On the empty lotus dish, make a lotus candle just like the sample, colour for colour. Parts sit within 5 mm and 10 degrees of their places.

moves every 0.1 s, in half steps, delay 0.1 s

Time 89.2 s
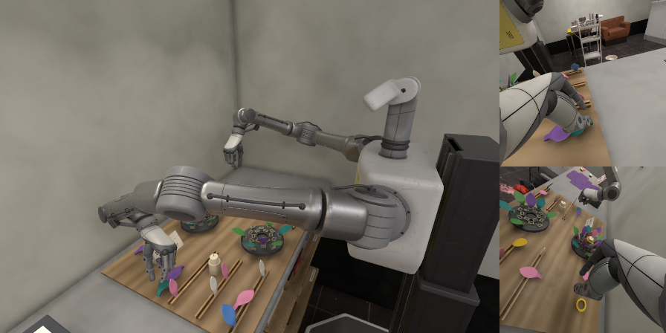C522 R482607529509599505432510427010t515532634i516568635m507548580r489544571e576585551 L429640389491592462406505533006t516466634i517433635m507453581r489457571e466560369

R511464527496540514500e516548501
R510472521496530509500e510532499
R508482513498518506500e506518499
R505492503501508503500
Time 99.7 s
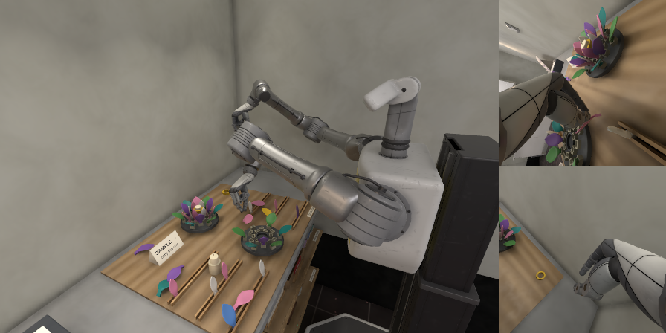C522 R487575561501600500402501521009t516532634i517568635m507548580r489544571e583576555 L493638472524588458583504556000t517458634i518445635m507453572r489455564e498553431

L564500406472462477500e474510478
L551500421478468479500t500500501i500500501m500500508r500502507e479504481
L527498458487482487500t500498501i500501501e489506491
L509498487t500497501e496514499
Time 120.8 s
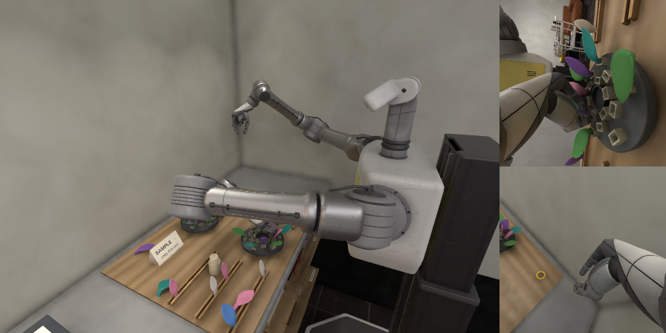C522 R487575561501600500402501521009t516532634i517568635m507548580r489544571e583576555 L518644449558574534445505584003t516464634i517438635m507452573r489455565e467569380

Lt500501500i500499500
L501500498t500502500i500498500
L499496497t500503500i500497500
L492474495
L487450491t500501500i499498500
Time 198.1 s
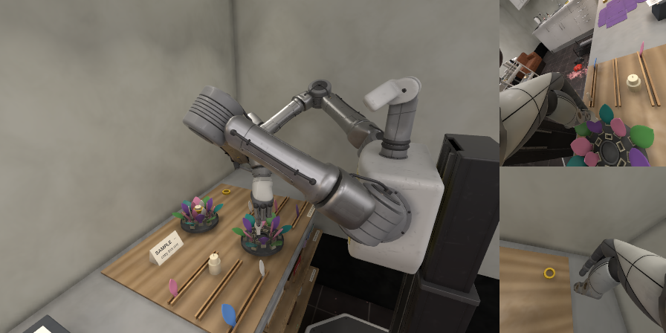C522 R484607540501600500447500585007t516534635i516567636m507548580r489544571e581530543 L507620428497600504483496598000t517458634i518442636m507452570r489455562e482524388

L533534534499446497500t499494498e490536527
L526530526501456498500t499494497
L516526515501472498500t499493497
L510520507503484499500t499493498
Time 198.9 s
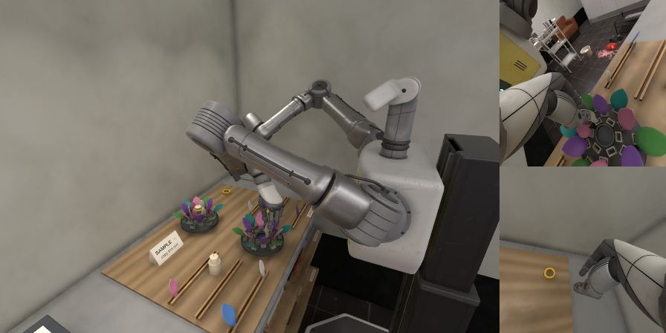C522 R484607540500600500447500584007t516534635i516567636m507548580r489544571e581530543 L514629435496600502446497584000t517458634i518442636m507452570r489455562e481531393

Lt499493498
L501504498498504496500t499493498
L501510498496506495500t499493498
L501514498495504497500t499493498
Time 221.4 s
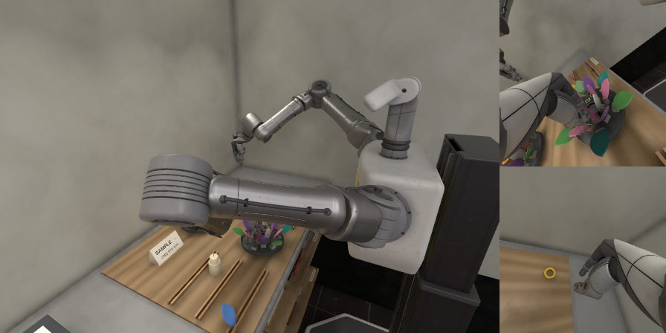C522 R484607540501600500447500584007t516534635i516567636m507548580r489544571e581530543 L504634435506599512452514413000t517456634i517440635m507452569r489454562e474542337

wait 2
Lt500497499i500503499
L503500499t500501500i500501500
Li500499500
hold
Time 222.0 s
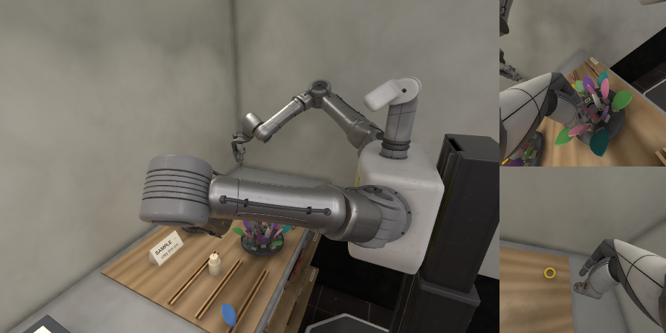C522 R484607540501600500447500584007t516534635i516567636m507548580r489544571e581530543 L504635435506599512452514413000t517458634i517440635m507452569r489454562e473542337

L501494498t500501500i500498500
L501490498
L501482498t499503500i499497500
L499476497t499504500m500500502r500501503
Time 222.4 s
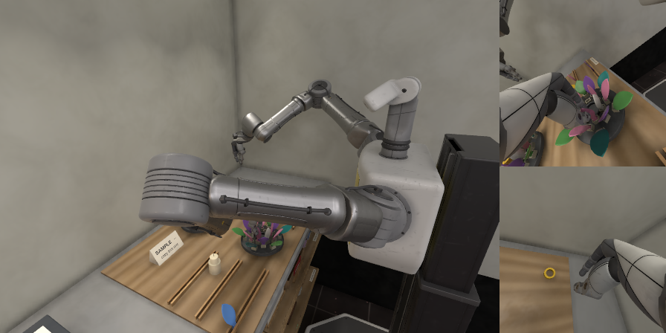C522 R484607540501600500447500584007t516534635i516567636m507548580r489544571e581530543 L504633435506599512452514413000t517459634i517438635m507452569r489454562e474541336

L501470496r500501505
L501470496t500503500m500502505r500501506
L501478498i500499500m500501504r500501505
Lr500501504
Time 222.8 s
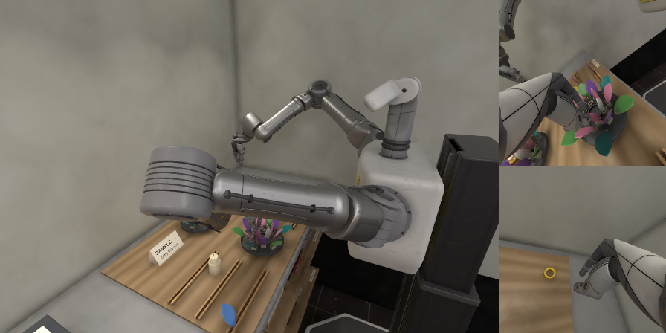C522 R484607540501600500447500584007t516534635i516567636m507548580r489544571e581530543 L503628434506599512452514413003t516463634i517436635m507453573r490456568e476537334

Lm500500502
Lm500500502
R502496501 L503498499t500503500i500498500m500500502
R505488510499498502500t500496500i500504500 L505488503500504500500m500500502
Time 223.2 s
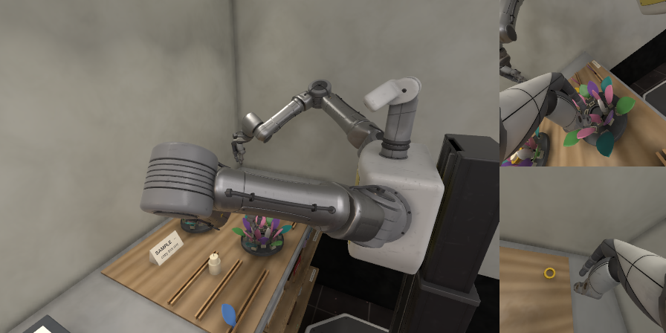C522 R484607540501600500447500584007t516534635i516567636m507548580r489544571e581530543 L503627434506599512452514413004t516464634i517435635m507453576r490457571e476537335

R508478524499492502500t499493500i500507500 L508482513502510501500m500500502
R514466552500484500500t499490500i500510500e536496511 L515484536502526504500i499499500m500500502
R519458577500478500500t498489500i499511500e550498516 L523492556504542505500m499500502
R521458592500474500500t498489499i499511499e555504519 L529498572506552506500
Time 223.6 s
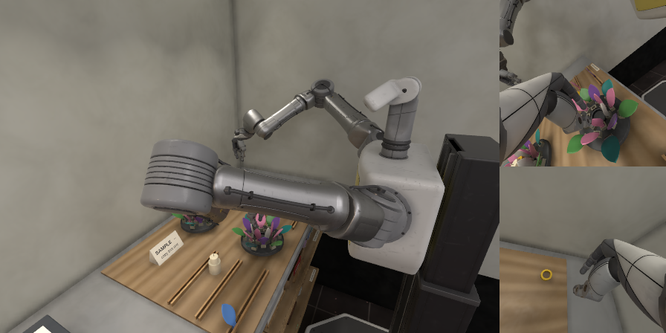C522 R486602547501600500440500580020t514525635i517576636m507548580r489544571e589529546 L505625439506599513441514420007t516466634i517433635m507453579r490457571e474537343

R521462592499474502500e548508517 L531502577508556505500m500500501
R516470570501480503500i500504500e534506510 L531502580509558504500
R511478541502486501500t500499500 L532502578509558504500
R506486516 L531500577512558503500
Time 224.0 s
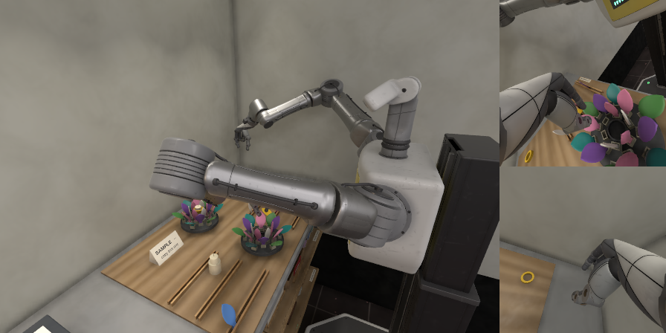C522 R489596564500600500428500569034t513516634i516585635m507548580r489544571e597530548 L511625456508599515414514451008t516466634i516432635m507453580r490457571e470544365

L531502577511560502500
R501498498 L529502576512558500500
L531502577512558500500
L530504579510558499500
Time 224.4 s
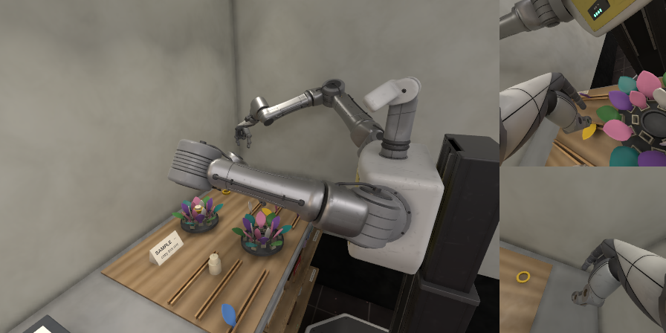C522 R489595566500600500427500568034t513516634i516586635m507548580r489544571e598530548 L518626472514597518402516493008t516466634i516432635m507453580r490457571e472552389

L531504577510558499500
L528504574511554498500
L525508564508548498500
L516512544506534499500
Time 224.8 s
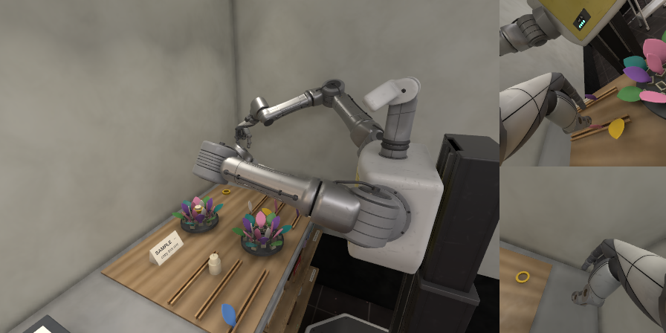C522 R489595566500600500427500568034t513516634i516586635m507548580r489544571e598530548 L524627489524596517407517534008t516466634i516432635m507453580r490457571e482560414

L511512524504518501500
L505508508502508501500
hold
hold
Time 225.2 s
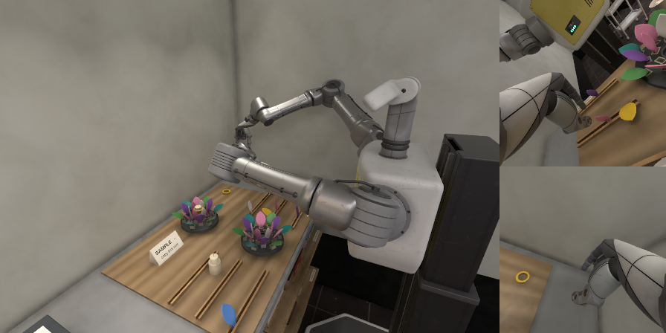C522 R489595566500600500427500568034t513516634i516586635m507548580r489544571e598530548 L526629494527595515413517546008t516466634i516432635m507453580r490457571e486563420

hold
hold
hold
L498500496
hold
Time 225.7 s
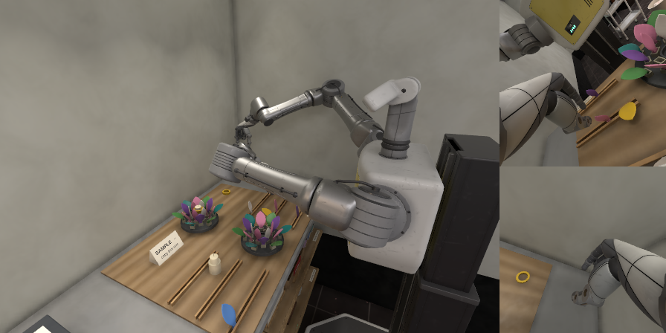C522 R489595566500600500427500568034t513516634i516586635m507548580r489544571e598530548 L525629494526595515413517546008t516466634i516432635m507453580r490457571e486563420

L499498494
L501498496
hold
L502502497
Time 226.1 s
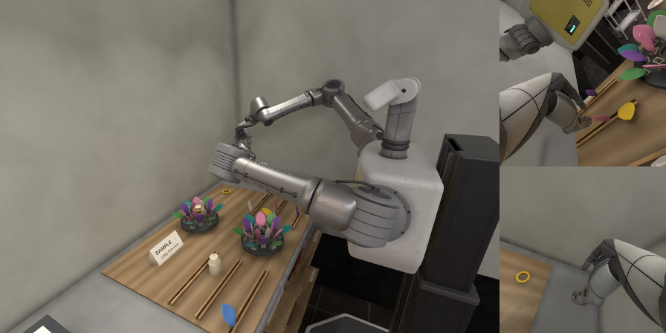C522 R489595566500600500427500568034t513516634i516586635m507548580r489544571e598530548 L525629494526595515413517546008t516466634i516432635m507453580r490457571e485563419

L502520497502500501500e505508508
L502538497
L501544496
L501540496
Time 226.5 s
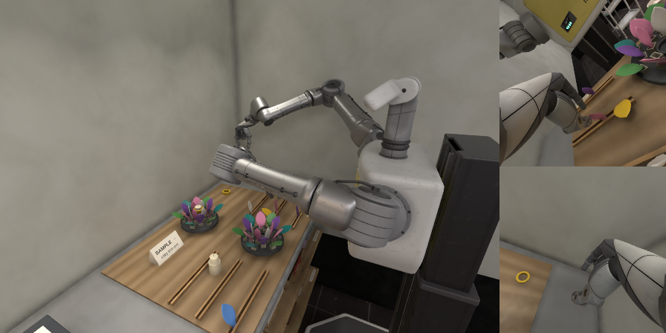C522 R489595566500600500427500568034t513516634i516586635m507548580r489544571e598530548 L525636494526595516413516546008t516466634i516432635m507453580r490457571e486566420

L502528497
L502516497
L501506498
hold
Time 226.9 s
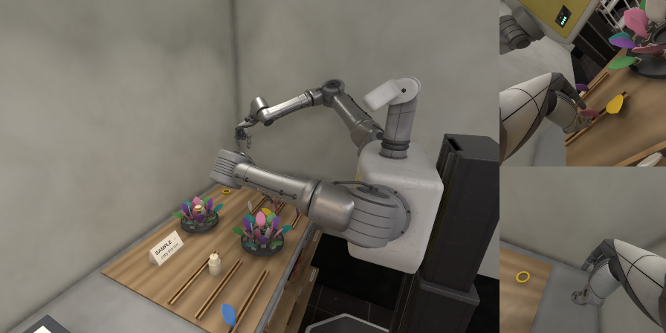C522 R489595566500600500427500568034t513516634i516586635m507548580r489544571e598530548 L525640494526595516413516546008t516466634i516432635m507453580r490457571e486569421

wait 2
Lt500497500i500503500
Lt501496500i501504500
Li501505500
Lt501496500i501505500
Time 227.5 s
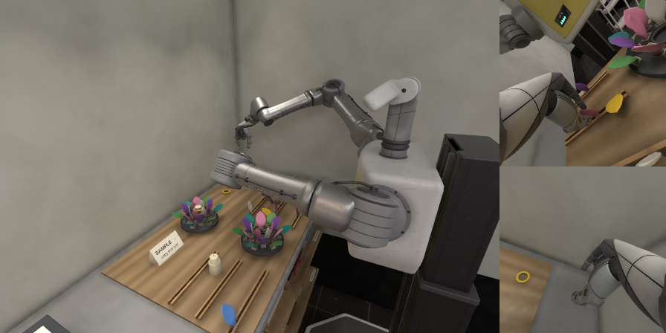C522 R489595566500600500427500568034t513516634i516586635m507548580r489544571e598530548 L525640494526595516413516546003t516463634i517436635m507453580r490457571e486569421

Li500505500
Lt500497500i500505500
Lt500497500i500505500
Lt500497500i500503500
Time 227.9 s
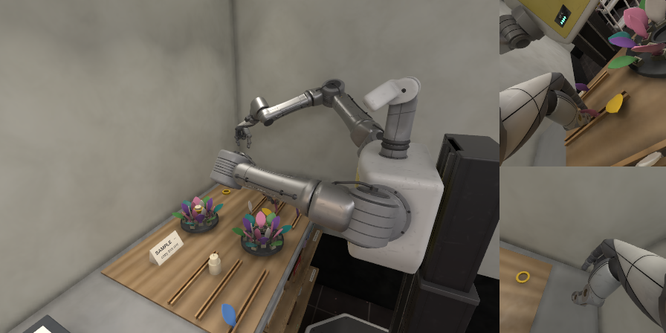C522 R489595566500600500427500568034t513516634i516586635m507548580r489544571e598530548 L525640494526595516413516546000t517460634i517441636m507453580r490457571e486569421

Lt500500501
Lt500497499i501506498m500500499r500500499
Lt501493498i502509497m500500497r500500497
Lt500493497m500500496
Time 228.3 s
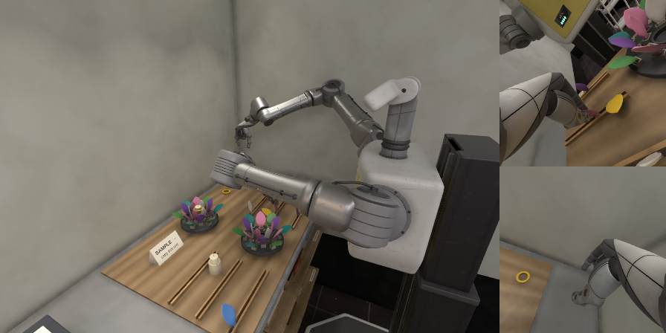C522 R489595566500600500427500568034t513516634i516586635m507548580r489544571e598530548 L525640494526595516413516546000t517459634i518442636m507453579r490457570e486569421

Lt500493498i501509497r500500497
Lt501493498m500500497r500500497
L501492496m500500497r500500497
L501480496t501493498m500500497r500500497
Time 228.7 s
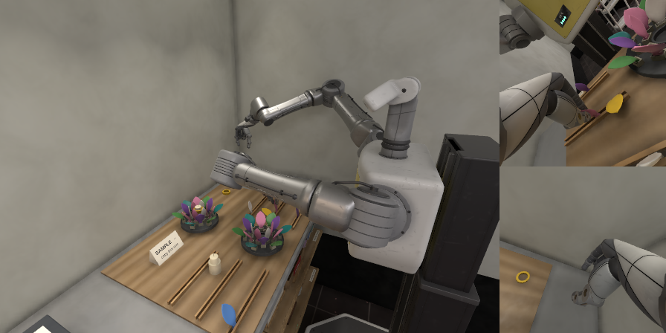C522 R489595566500600500427500568034t513516634i516586635m507548580r489544571e598530548 L525640494526595516413516546000t517459634i518443636m507453574r490457566e486569420

L501458496t501493498m500500497r500499497
L500434493
L493414481500504500500t501493498m500499498
L484398466502510501500m500499498r499499499
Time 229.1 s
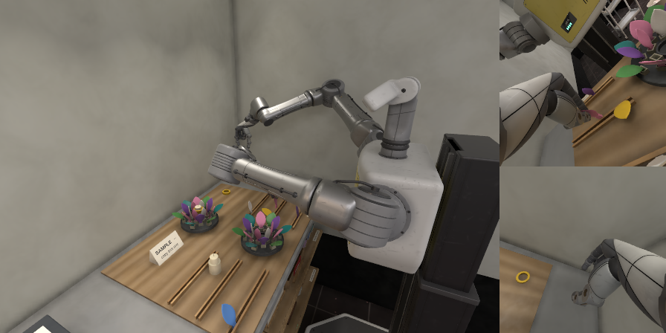C522 R489595566500600500427500568034t513516634i516586635m507548580r489544571e598530548 L525628492526595516413516547000t517459634i518443636m507453571r490456563e485561418

L470408440501518503500
L456436414501528503500
L445468395499534502500e474466445
L442488388499536502500e473476442
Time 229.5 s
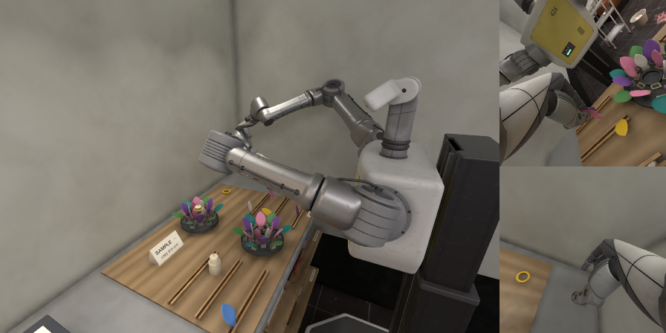C522 R489595566500600500427500568034t513516634i516586635m507548580r489544571e598530548 L516614476526596513422513561000t517459634i518443636m507452570r489455562e480550406

L442506388499536502500e473488439
L442522391499536502500e473502442
L452542409499530502500e478514457
L470562437499520502500e484528480
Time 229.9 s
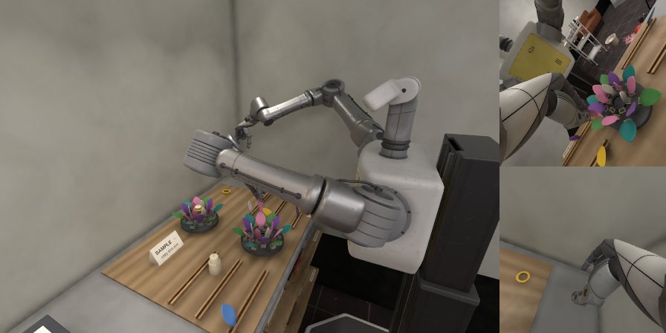C522 R489595566500600500427500568034t513516634i516586635m507548580r489544571e598530548 L505618455527596508438511578000t517459634i518443636m507452570r489455562e474548393

L484564466497512501500
L494550484
L500528493499502502500
L501512496
